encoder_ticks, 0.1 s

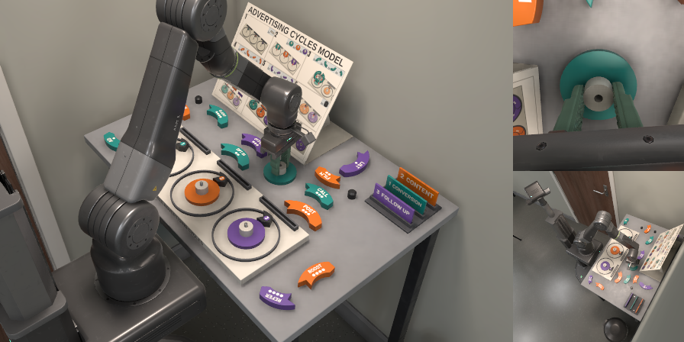R joints -14 43 93 0 44 92, 535 53 27, 0 0 -100, -98 -20 0, 30. Torso joints 468. Base. Camera -210 -767 1040, 46 57 -68, 77 -63 0
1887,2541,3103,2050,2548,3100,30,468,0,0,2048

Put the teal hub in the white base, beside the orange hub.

1887,2535,3101,2049,2555,3100,21,468,0,0,2048
